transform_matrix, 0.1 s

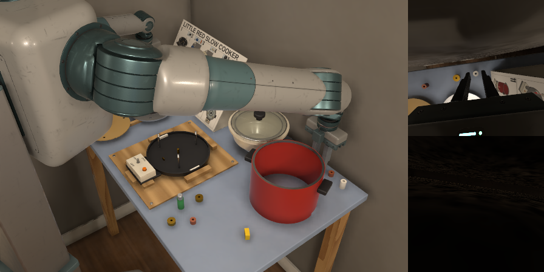R 702 -401 16, 0 0 -100, -33 -94 0, 29. L 747 414 63, 4 13 -99, 95 -33 0, 33. Base. Camera -306 -674 961, 62 46 -64, 58 -81 -2
right matrix: 0.944 -0.330 -0.002 0.702 -0.330 -0.944 0.000 -0.401 -0.002 0.000 -1.000 0.016; gripper: 0.029
left matrix: 0.324 0.945 0.043 0.747 0.936 -0.327 0.133 0.414 0.140 -0.002 -0.990 0.063; gripper: 0.033
base: 0.000 0.000 0.000

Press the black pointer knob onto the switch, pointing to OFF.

right matrix: 0.941 -0.338 -0.003 0.699 -0.338 -0.941 0.001 -0.397 -0.003 0.000 -1.000 0.049; gripper: 0.000
left matrix: 0.324 0.945 0.043 0.747 0.936 -0.326 0.133 0.414 0.140 -0.002 -0.990 0.063
